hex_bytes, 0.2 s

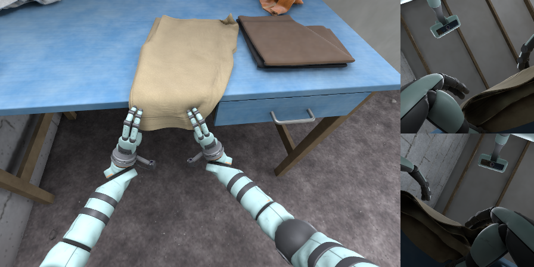R -3 402 325, -52 -48 70, 8 -85 -53, 65, tips 13 1 105, 18 79 105, 3 79 105. L -127 380 303, 31 -48 82, -8 85 52, 67, tips 12 1 104, 17 -79 105, 3 -79 105. Base. Head -9 34. Camera 1146, 5 83 55, 100 -6 0

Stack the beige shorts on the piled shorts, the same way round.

8008008008008008002EA8008008008008008008008008008008008008008008002CB800800800800800800800800800800800800800800
